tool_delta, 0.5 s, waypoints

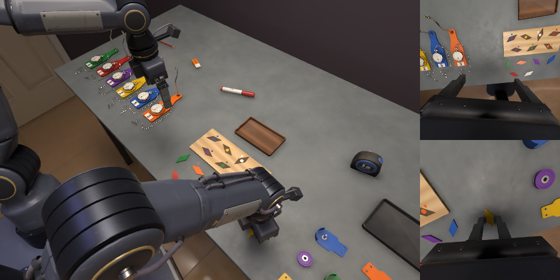R 56 680 222, 0 100 0, 39 0 -92, 28. L -189 481 546, 0 100 0, 53 0 -85, 110. Camera 700, -7 79 60, 100 9 0

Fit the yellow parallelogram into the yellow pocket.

R500499511 L499500500500500500500
